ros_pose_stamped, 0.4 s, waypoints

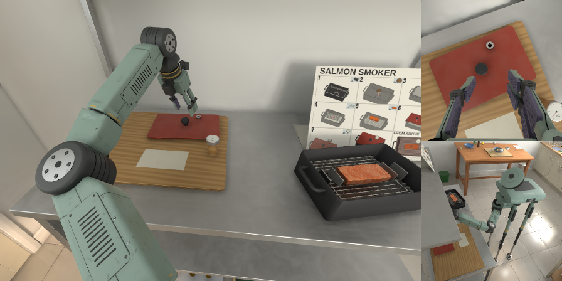R 848 170 127, 33 -12 -93, -35 -94 0, 58. Base. Head 6 38. Camera 242 9 455, 78 8 -62, 11 -99 0
pose: {position: {x: 0.8477, y: 0.1697, z: 0.1271}, orientation: {x: 0.968, y: -0.174, z: 0.178, w: 0.032}}
gripper: {position: 0.0577}
base: {forward: 0.0000, left: 0.0000, turn_left: 0.000}
head: {pan: 0.106, tilt: 0.664}

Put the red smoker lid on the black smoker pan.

pose: {position: {x: 0.8664, y: 0.1892, z: 0.1018}, orientation: {x: 0.973, y: -0.136, z: 0.184, w: 0.025}}
base: {forward: -0.0001, left: 0.0001, turn_left: 0.000}
